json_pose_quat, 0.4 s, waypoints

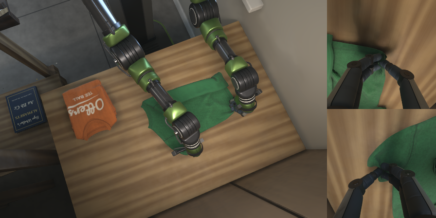R 788 -91 39, 2 0 -100, -100 -4 -2, 0, tips 0 -5 146, 12 7 147, -12 5 147. L 731 181 31, 3 0 -100, 100 10 3, 0, tips 0 4 146, 12 -8 147, -12 -7 147. Base. Camera 754 -197 973, -18 8 -98, 44 90 0
{"right": {"position": [0.788, -0.091, 0.039], "rotation": [0.008, -0.721, 0.693, -0.010], "gripper": 0.000, "thumb": [0.000, -0.005, 0.146], "index": [0.012, 0.007, 0.147], "middle": [-0.012, 0.005, 0.147]}, "left": {"position": [0.731, 0.181, 0.031], "rotation": [0.010, 0.673, 0.740, 0.009], "gripper": 0.000, "thumb": [0.000, 0.004, 0.146], "index": [0.012, -0.008, 0.147], "middle": [-0.012, -0.007, 0.147]}, "base": [0.000, 0.000, 0.000]}

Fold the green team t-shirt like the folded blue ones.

{"right": {"position": [0.769, -0.089, 0.069], "rotation": [0.027, -0.711, 0.702, -0.033], "thumb": [0.000, 0.021, 0.131], "index": [0.012, -0.014, 0.137], "middle": [-0.012, -0.013, 0.137]}, "left": {"position": [0.725, 0.182, 0.043], "rotation": [0.034, 0.672, 0.739, 0.027], "thumb": [0.000, -0.021, 0.131], "index": [0.012, 0.012, 0.137], "middle": [-0.012, 0.013, 0.137]}}
